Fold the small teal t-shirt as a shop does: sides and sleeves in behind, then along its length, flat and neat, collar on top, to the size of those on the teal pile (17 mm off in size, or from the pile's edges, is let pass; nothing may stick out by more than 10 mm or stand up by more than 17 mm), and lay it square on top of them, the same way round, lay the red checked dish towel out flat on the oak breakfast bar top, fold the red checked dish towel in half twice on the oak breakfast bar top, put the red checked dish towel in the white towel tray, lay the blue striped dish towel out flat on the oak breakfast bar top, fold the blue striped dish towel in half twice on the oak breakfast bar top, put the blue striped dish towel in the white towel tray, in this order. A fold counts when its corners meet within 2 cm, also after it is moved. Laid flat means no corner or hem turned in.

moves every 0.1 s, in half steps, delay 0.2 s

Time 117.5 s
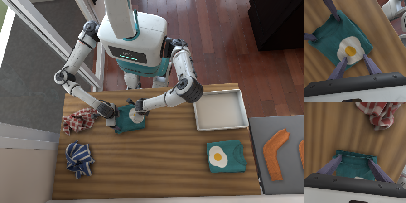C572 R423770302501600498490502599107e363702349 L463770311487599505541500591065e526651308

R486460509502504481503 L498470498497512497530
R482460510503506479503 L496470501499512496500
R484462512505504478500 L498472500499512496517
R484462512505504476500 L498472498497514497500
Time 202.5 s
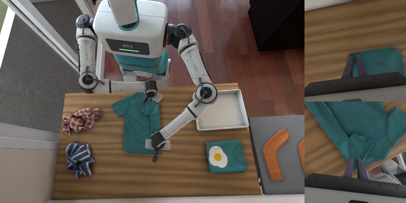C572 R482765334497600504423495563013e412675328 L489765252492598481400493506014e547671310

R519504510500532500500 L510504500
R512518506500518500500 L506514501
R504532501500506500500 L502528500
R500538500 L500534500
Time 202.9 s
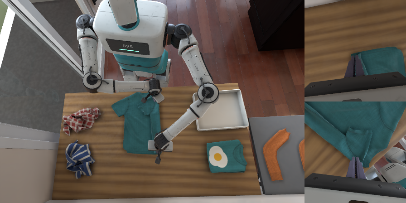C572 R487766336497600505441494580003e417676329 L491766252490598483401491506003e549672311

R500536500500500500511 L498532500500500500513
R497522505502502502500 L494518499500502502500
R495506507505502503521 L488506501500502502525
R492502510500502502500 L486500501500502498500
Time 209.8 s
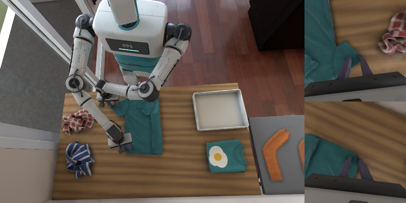C572 R441773255507595470403500475029e393682330 L416774326501598483400500496032e483681318

R502506502502500500490 L506502499500500500490
R502506502 L506502499
R502506502500500500497 L504502499500500500495
R502506502 L504502499
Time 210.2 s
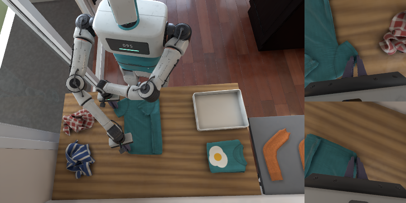C572 R442773255508595470403500475010e393682330 L417774326500598483400500496012e484681317

R502506502 L504502501500500500495
R505506503 L506502501
hold
L504502499
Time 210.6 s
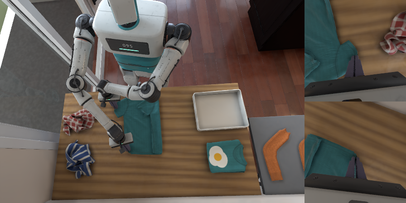C572 R443773255508595470403500475005e393682330 L417774326500598482400500496002e484681317

hold
hold
hold
R507500503 L515478501502500500500
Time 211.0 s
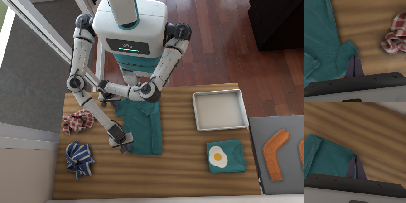C572 R443773255508595470403500475005e393682330 L418774326500598482400500496002e485680317

R511494502 L529454500
R512488499 L535446500504500499500
R510484500 L533446503
R508484500 L533446501504500499500
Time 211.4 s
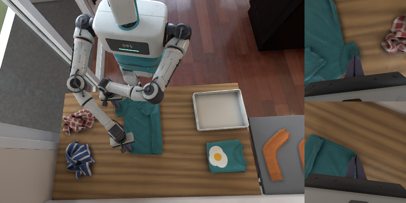C572 R445772255508595470403500475005e394682330 L422767326500599483400499496002e488677314

R508484500 L535448500
R512488499 L544460503505500503500
R515492501 L552474503506500507500
R515494501 L556478502504500509500
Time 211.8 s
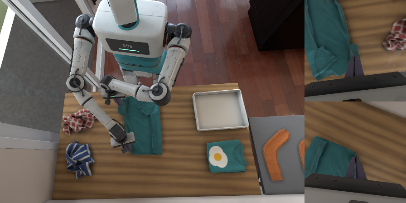C572 R446769255508595470403500475005e395680329 L430756326500599486400499496002e497670310

R513496501 L558478503504500507500
R512496499 L556478504504500507500
R514496499 L556482502504500509500
R513498501500500502500 L551502501504500509500
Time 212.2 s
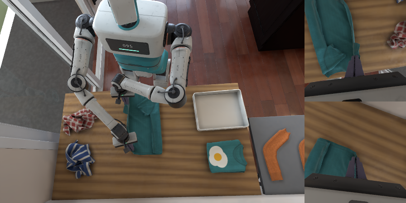C572 R450768255508595470403500475005e397679329 L443750327493599489400492496002e513666306

R508502500 L543522501504502509500
R506506501498500502500 L541530501505502511500
R509506502499500504500 L542530503505500511500
R510504500 L542530503505500511500
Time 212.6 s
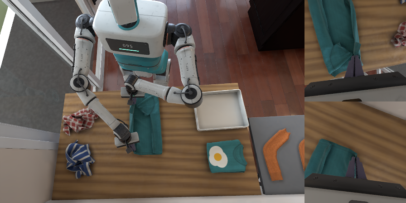C572 R452767255507595470403499476005e400679329 L454752327485599492401485497002e530667306

R508504500498500502500 L542530503505502511500
R506506501498500502500 L539530501505502511500
R508506500498500502500 L535530500502500510500
R506506501499500504500 L533532503502500508500
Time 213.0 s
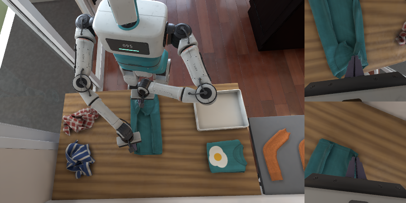C572 R454768256504595469403496475005e402680329 L463759327476597496403476497002e547672310

R504506499 L533530501502500510500
R504506499500500502500 L535530502502502510500
R504504501500500502500 L533530503502502508500
R502502502498500502500 L518518500501500506500
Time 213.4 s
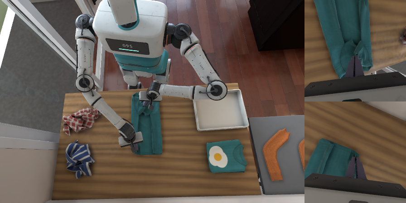C572 R455770255502595469403494476005e405681329 L470765328469595498405469496002e560677316

R500502500
L500500500
hold
hold
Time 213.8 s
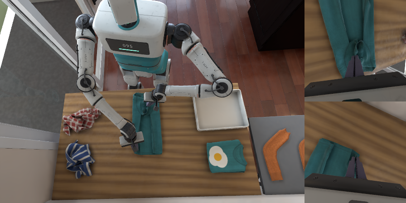C572 R455770255501595468403493476005e407681329 L474769328466594499406466496002e567678321

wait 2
R504500499 L508500500
R508502498 L518502500500500502500
R510502498 L520502500499500504500
R510500498 L521502502499500504500
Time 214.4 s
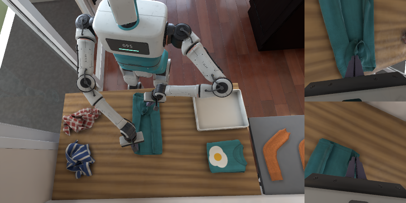C572 R456770255501595468403493476005e407681329 L475769328466594499406466496002e568678321

R509500496 L521504502
R509500496 L521504502500500502500
hold
hold
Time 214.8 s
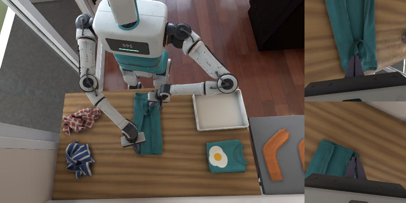C572 R458770255501595468403493476005e410682329 L479769328463593498407463497002e574678326

L500500500
hold
hold
hold
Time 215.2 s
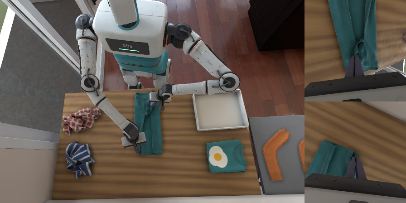C572 R459770255501595468403493476005e411682329 L481769328463593499407463497002e575678327

R502504500 L506504499
R504508499500500500503 L510510500500500500510
R504506501502500498500 L509508502502500498507
R502502502502500498508 L504500501501500496513
R500502500502500498500 L502498500499500494500e487492487
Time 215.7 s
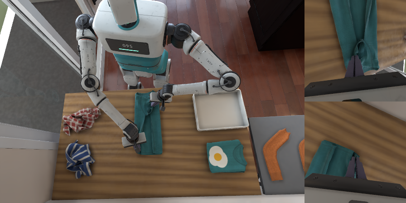C572 R459771254501595468403493476005e411682329 L482770328463593499407463497002e576678328

R500500500502500498513 L502498500501500494518e484492485
R500498500499500496500 L502498500501500494500
R500496500501500496500 L502496500501500494500
R498486502503500497500 L500486500501500487500
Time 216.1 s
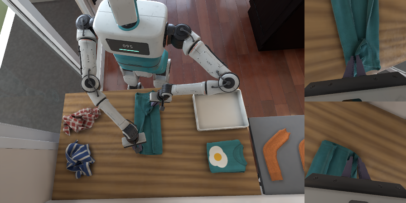C572 R459771255503595469403495476020e411683329 L483770328467594499406467496018e574677326

R499472504506500499500 L500474500500500482500
R495466507506500499500 L500468500500500480500
R495468507506500499500 L500468500502500479500
R497468507506500499500 L500470500502500479500
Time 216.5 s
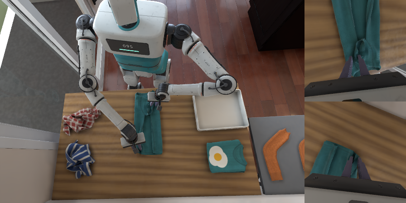C572 R459767255505596472403498475020e408680329 L483766328478597499403478496022e567673320

R497470507508500498500 L502472500502500479500
R499482504 L502482500501500487500
R500494500
L500500500
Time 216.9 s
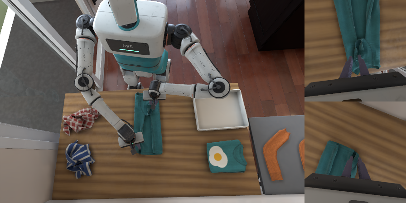C572 R458761257506597476403500475020e406677328 L483760328491600500400491496022e559669315

R500500500
hold
R496500501 L498500500 B500500502
R494500499500502502500 L496502499500502500500 B500500505
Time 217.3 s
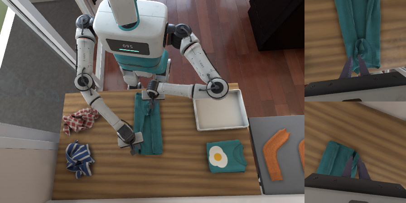C572 R458760257506597477403500475020e406677328 L483760328493600500400493496022e558668314

R492500500 L496502499 B500500508
R488500501500502500500 L496500499500502500500 B500500511
R482500500500504500500 L491498498500504500500 B500500514
R480500500500504500500 L487500497500504500500 B500500516
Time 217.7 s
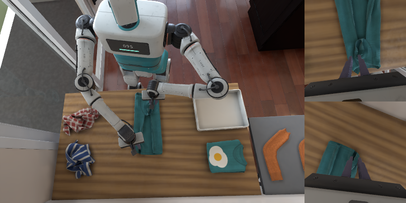C572 R460760257506597477403500475020e407676327 L484760328493600500400493495022e559669316

R476500501500504500500 L487500497500504500500 B500500518
R467500501500506500500 L485500497500506500500 B500500520
R466500502500508500500 L483500496500508500500 B500500521
R461500500500508500500 L480500494500508500500 B500500521
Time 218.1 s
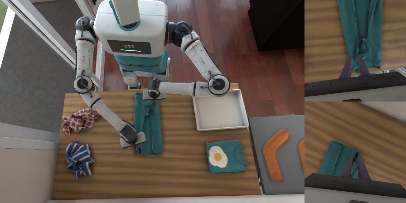C572 R462760257506597477404500473020e406676324 L485760329493600500400493494022e560669318

R459500501500508500500 L478500495500508500500 B500500522
R457500501500508500500 L476500495500508500500 B500500522
R459500501500508500500 L478500495500508500500 B500500520
R459500501500508500500 L478500495500508500500 B500500518
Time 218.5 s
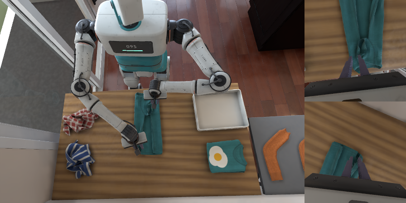C572 R464760257507597476404500472020e404674319 L486760329493600500400493493022e562669323

R459500501502508500500 L478500495500506500500 B500500517
R461500500502506500500 L481500496500506500500 B500500515
R467500501500506500500 L483500496500506502500 B500500512
R471500500500506500500 L485500495500506502500 B500500509
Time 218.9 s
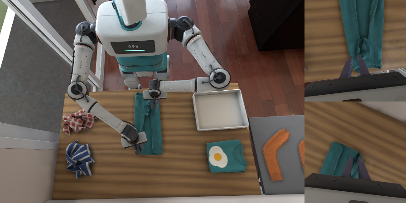C572 R463760257507597477404500473020e401673316 L486760329493600500400493493022e561669326

R476500501500504500500 L487500497498506500500e482494492 B500500506
R480500500500504500500 L489500496
R484500502 L493500497500502500500
R488500501500502500500 L496500499
